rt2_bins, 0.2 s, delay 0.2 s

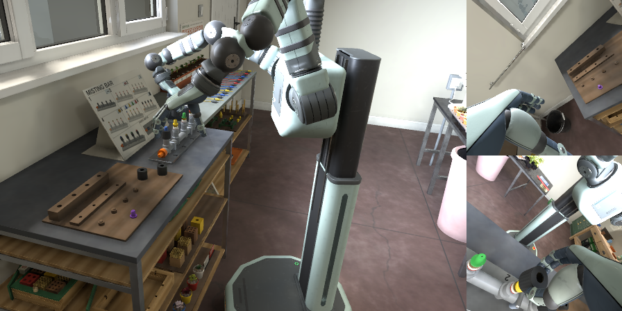R 476 -328 174, 0 0 -100, -83 55 0, 28, tips 13 17 104, 20 59 105, 5 57 105, -9 36 47. L 406 348 346, 0 1 -100, -100 0 0, 81, tips 13 10 103, 18 -89 104, 3 -89 105, -11 -90 102. Base. Camera 348 1124 662, -7 -90 -43, -100 6 5

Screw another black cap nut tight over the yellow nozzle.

0 128 128 128 127 128 128 213 128 128 128 128 128 128 128 128 128 128 128 128 128 129 128 128 128 128 0 128 128 128 128 128 128 128 128 128 128 128 128 128 129 128
